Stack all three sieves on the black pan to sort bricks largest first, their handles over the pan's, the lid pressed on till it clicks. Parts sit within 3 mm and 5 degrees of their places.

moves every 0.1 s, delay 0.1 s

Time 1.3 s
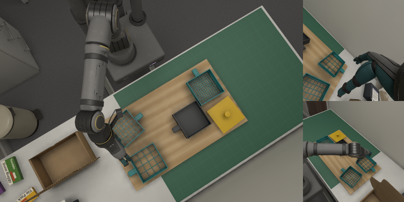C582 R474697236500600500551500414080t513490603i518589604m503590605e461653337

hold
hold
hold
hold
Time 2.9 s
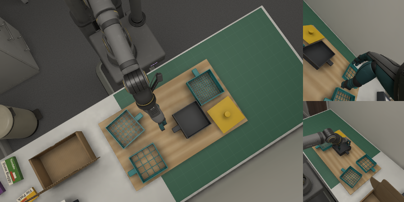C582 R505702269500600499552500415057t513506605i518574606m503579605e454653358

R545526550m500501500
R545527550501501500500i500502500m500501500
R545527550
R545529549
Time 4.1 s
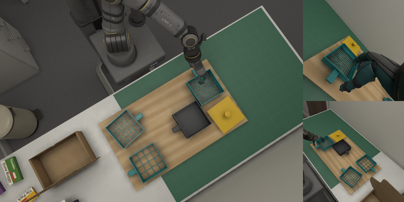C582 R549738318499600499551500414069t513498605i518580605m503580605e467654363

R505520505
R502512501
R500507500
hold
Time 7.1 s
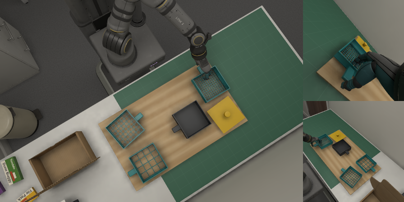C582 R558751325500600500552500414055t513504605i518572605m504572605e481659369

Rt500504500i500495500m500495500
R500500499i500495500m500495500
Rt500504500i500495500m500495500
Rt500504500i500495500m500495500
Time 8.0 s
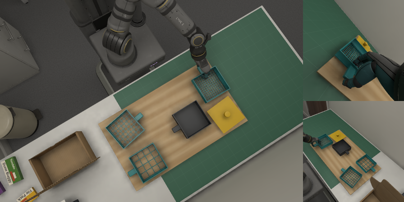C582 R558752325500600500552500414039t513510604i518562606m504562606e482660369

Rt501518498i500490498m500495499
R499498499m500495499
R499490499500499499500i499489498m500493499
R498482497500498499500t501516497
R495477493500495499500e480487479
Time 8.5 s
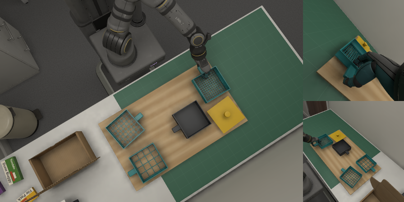C582 R558750325500600500552500415036t513513605i518561605m504562605e481659369

R491477488500492500500
R488479485500490500500
R486481483501489500500e473490472
R483484479501486501500e475494487
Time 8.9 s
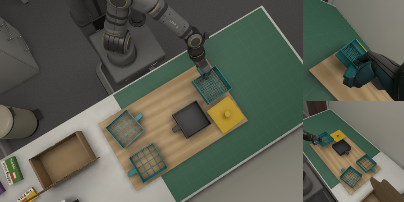C582 R555742321501600500560500420036t513513604i517561605m503561606e473654360

R481485474501482500500e477497498
R479484470501480500500e479498500
R478484465501478499500e480498493
R476485461501476500500
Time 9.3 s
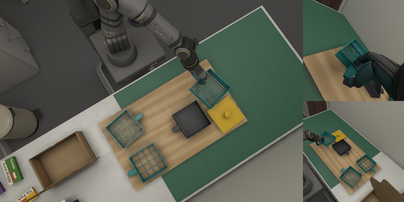C582 R548737313500600502576502435036t513513604i517561605m503561606e465653356

R475487456501473500500
R475488453501471500500
R477488451500470500500
R478489450500469500500
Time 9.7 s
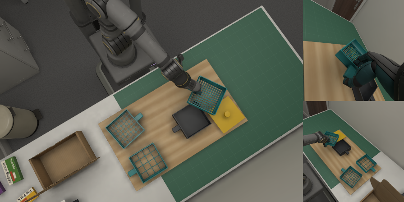C582 R540732298498600504593503463036t513513604i517561605m503561606e460652350

R480490449500469500500
R482491449501469500500
R484493450501469500500t500517497
R486494450501469501500
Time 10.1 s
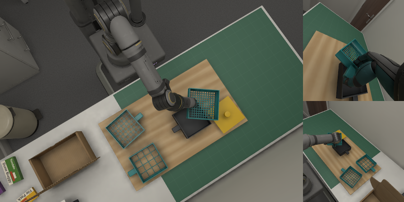C582 R533729280497600504600503501036t513513604i517561605m503561606e467653338

R488498451501470501500
R490501453501471501500
R492507459501474501500
R494512467500479500500
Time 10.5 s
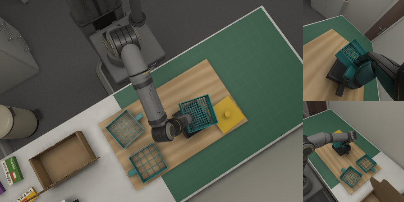C582 R529728263494600504593504537036t513513604i517561605m503561606e477660320

R497514479500486500500
R498513488500492500500
R499510495
R500507498
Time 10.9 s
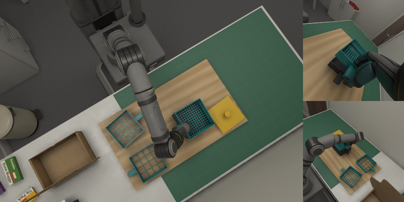C582 R528733256493600503585505553036t513513604i517561605m503561606e481668309

hold
R500501500
hold
hold
R499503501500499498500
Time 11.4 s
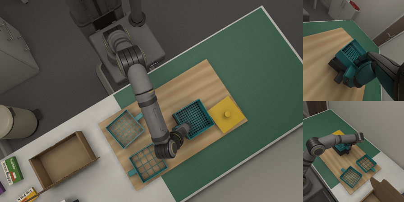C582 R528735255493600503585505553036t513513604i517561605m503561606e482669308

R499506501
R499508501500499498500
R499508500
R499507500500500499500
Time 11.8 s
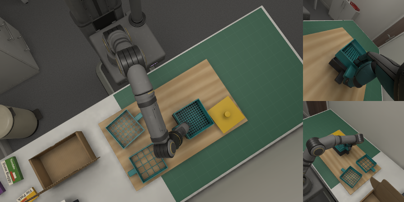C582 R528737256494600503584503554036t513513604i517561605m503561606e481669308

R500506500
R501504501500500499500
R502502502
R502503501501500497500
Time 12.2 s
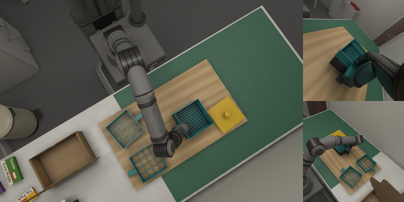C582 R528739256495600503584503554036t513513604i517561605m503561606e481669307

R500504500502500496500
R499504498503500496500
R500503497502500497500
R500502497501500498500
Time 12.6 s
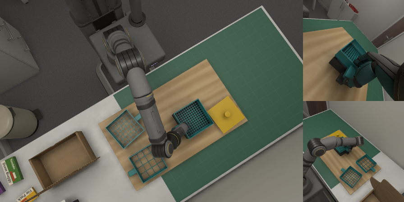C582 R528740256499600505584498554036t513513604i517561605m503561606e481670306

R500501497
R500501498499500498500
R499502499497500498500
R499504500496500497500
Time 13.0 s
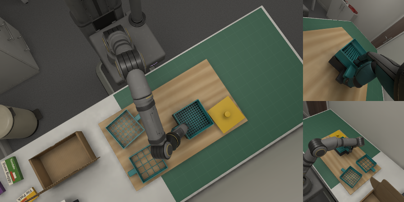C582 R528741255501600505584497554036t513513604i517561605m504561606e481671305

R499504501496500497500
R499503501
R499501501
hold
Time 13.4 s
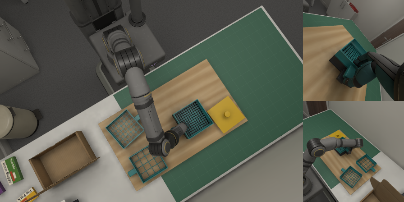C582 R528742255504600500584497554036t513513604i517561605m504561606e480669307

hold
R499500500t500512498i500492498m500494498
Rt500504500i500497500m500498500
R499499500t500499500i500501500m500501500
R499496500t500499500m500502500
R499489500t500499500i500502500m500502500
R500479500500502500500t500498500i500502500m500502500
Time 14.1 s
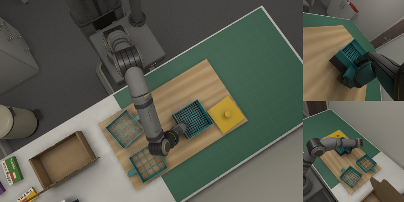C582 R528742256504600501584497554039t512511604i517562606m503563606e479669307

R501466498500509500500t500495500i500507500m500507500
R503457497500517501500t500490500i500512500m500512500
R503461495500525501500t500492500i500512500m500511500
R502471493500530500500t500496500
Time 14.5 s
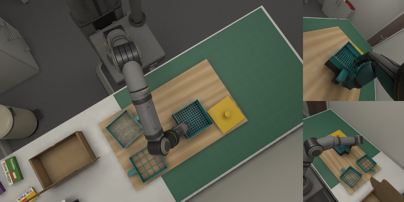C582 R528732255503600500589497546051t512506605i517569606m503570606e478665311

R500483491500533500500m500503499
R498489491500533500500
R496493491500533500500
R493494491500533500500
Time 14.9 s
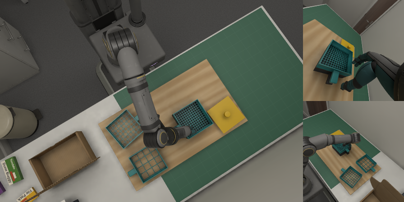C582 R529724252502600499600498509062t512502605i517577606m503576605e475660319

R491496492500533500500
R489498492500533500500
R487499493500533500500
R484500493500533500500
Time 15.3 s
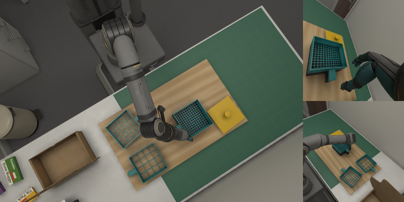C582 R526723250502600499595498468062t512502605i517577606m503577605e472656326

R482501495500533500500
R480502496500534501500
R478502497501534501500
R477502499501533500500
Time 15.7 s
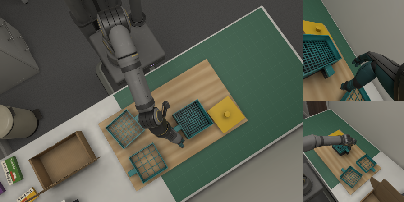C582 R520723248501600498574498433062t512502605i517577606m503577605e469654333

R476503501500533500500
R475504503500533500500
R474504505500534500500
R473504507501534500500
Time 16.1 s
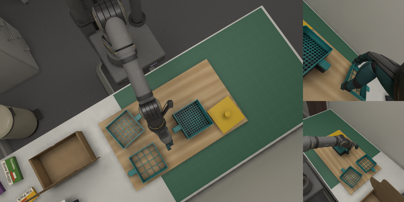C582 R511724248500600499541499409062t512502605i517577606m503577605e466653338

R473504510500534500500
R472505512500534501500
R472507514500534501500
R471508516500534500500
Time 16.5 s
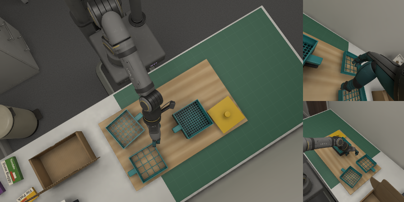C582 R502726252500600499501499400062t512502605i517577606m503577605e462652342

R472511519500534500500
R473513521501534500500
R474516523501534500500
R476520524501533500500
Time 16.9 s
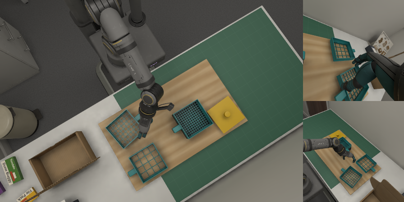C582 R492730258500600499461499408062t512502605i517577606m503577605e461652344

R479526523501528500500
R485530519501523500500
R490527512501515500500
R495521506
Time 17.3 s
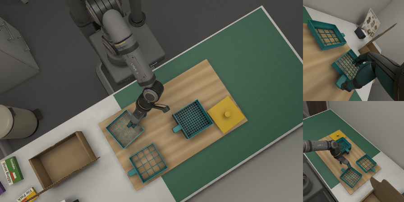C582 R484738266501600500431500428062t512502605i517577606m503577605e462652344

R498514502
R500509500
hold
hold
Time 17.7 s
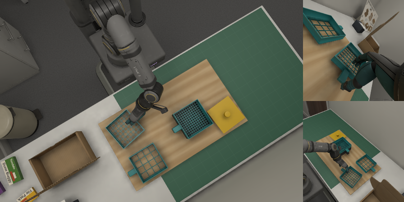C582 R483744268500600500426500433062t512502605i517577606m503577605e464652341

hold
R500506500t500502500i501499500m500497500
R500511500t500505500i501497500m500495500
R500516500i500497500m500495500
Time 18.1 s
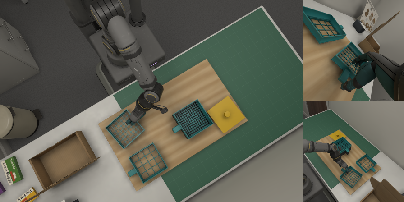C582 R483746268500600500426500432060t512503605i518576606m503575605e465652341

R500516500t500504500i500496500m500495500
R500513500t500504500i500496500m500495500
R500509500t500504500i500496500m500495500
Rt500504500i500496500m500495500
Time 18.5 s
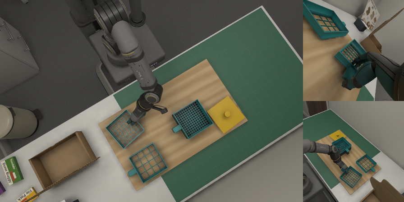C582 R483751268500600500426500432050t512508605i518572606m503569605e468653338

R500502499t500504500i500496500m500495500
Rt500504500i500496500m500495500
Rt500504500i500495500m500495500
Rt500499500i500495500m500495500
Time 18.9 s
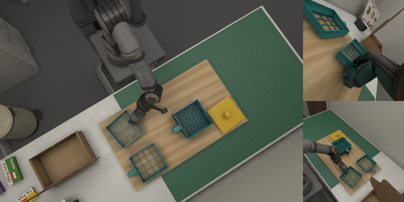C582 R483752268500600500426500432041t512512605i518567606m503563605e468653337

Ri500494500m500501500
Ri500494500m500501500
Ri500494500
Rt501505499i500497499m500497499
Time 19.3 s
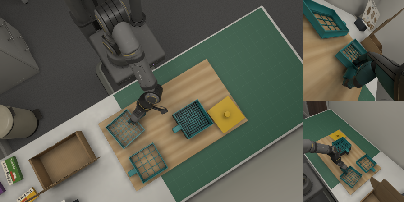C582 R483752268500600500426500432040t512510605i518561606m503563605e468653337

R500498500t501513499i500495499m500495499
R500490500t502519497i500491497m500494498
R501479501500498500500m500495499
R504465505500490500500t501518497i499488497m500493499
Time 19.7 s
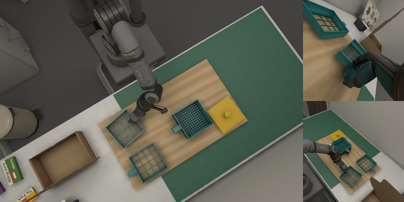C582 R483750268500600500426500432036t513512604i518561605m503561605e468653338

R507457511500480501500
R509458514500473501500t501517497
R509466515501469501500m501493498e458504533
R509474513501468500500
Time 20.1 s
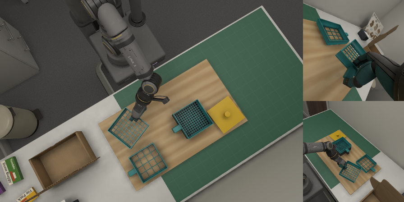C582 R486736272500600500445500417036t513512604i517561605m503561606e457652349

R509479512501467500500
R508482510501467501500
R508484508501467501500
R507486505501467501500
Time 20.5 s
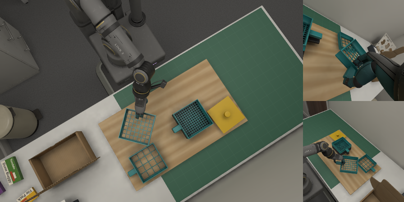C582 R489728277499600501483501402036t513512604i518561605m504561606e444655358

R507487502501467500500
R507488500501467501500
R508489498500467501500e473512489
R509490496500467501500e473512483
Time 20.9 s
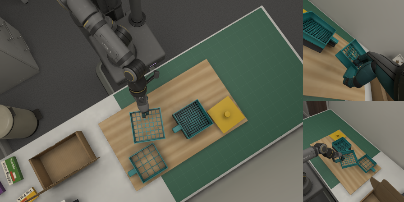C582 R491724278498600502523502403036t513512604i518561605m504561606e433659359

R509491495500467501500e475512477
R510491492500467501500e478511472
R511491491500467501500
R513492489500467500500
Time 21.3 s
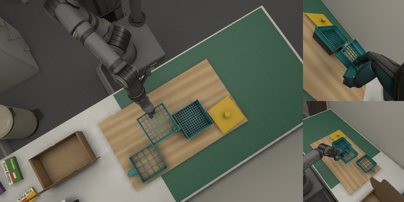C582 R495720276496600500560503420036t513512604i518561605m504561606e425663352

R514492487500467500500
R516492485500467500500
R518492484499467501500e496514451
R520493483499467501500e501516448
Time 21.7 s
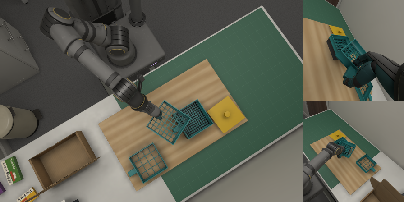C582 R500718272496600499587503450036t513512604i518561605m504561606e420667338

R522495483499468500500e506517447
R524496482499468500500e513518447
R527497482499468500500
R529499482499467500500
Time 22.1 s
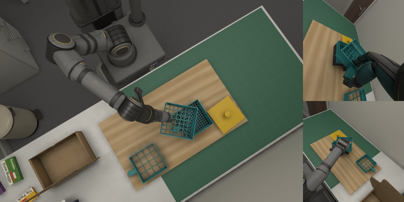C582 R508716265496600496599504489036t513512604i518561605m504561606e422673319

R531501482499467500500
R533505483498467500500t500517497m500493497
R534509484498469500500
R531516487499473500500
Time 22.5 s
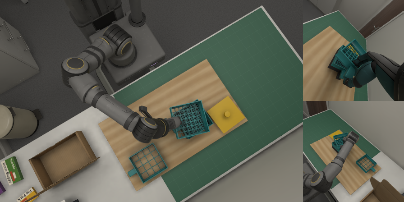C582 R519717259497600494596504529036t513512604i518561605m504561605e433680301

R525521489499478500500
R516522493499486500500
R509518497499493500500
R503512499
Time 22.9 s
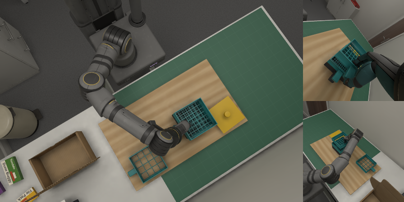C582 R527724255499600493585505552036t512512604i518560605m503561605e446687291

R501506500500499499500
R500502500
hold
hold
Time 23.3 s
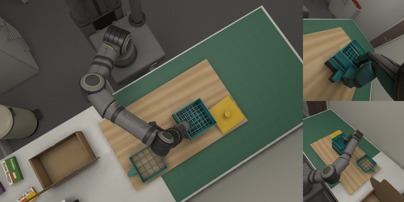C582 R528726255499600492584505553036t512512604i518560605m503561605e446689290

hold
hold
hold
R500500501
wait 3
R499504500
R499508500
R499510500500501499500
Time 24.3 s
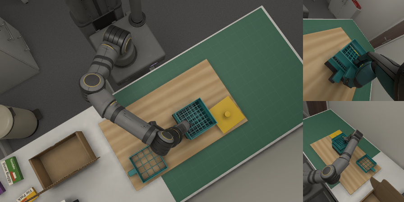C582 R528727256500600492584505553036t512512604i518560605m503561605e446689290

R499508500
R501505501501500499500
R502503502501500499500
R502503501502500497500
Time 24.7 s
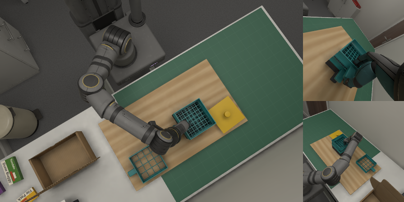C582 R527730256500600492585504553036t512512604i518560605m503561605e445690290

R500504500502500496500
R498504500502500496500
R497503501502500497500
R497502502
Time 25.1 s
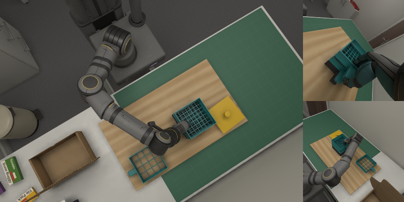C582 R528731256504600494585500553036t512512604i518560605m503561605e443692289

R497501502
R498502501502500501500
R499503499503500502500
R500504499504499502500
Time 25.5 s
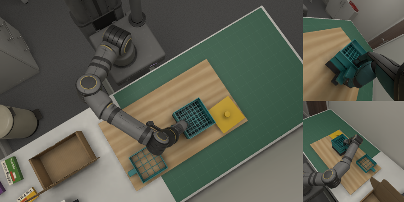C582 R527732257505600496585498553036t512512604i517560605m503561605e442693289

R501504498504499502500
R501503498
R502501498
hold
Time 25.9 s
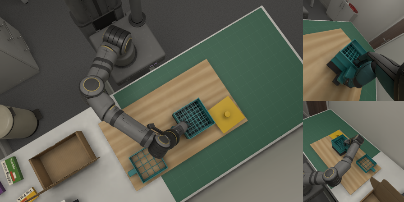C582 R527734256502600501585498553036t512512604i517560605m503561605e445694288

hold
hold
Rt502513498i500492498m500494498
Rt500504500i500497500m500498500
R500498500t500499500i500501500m500501500
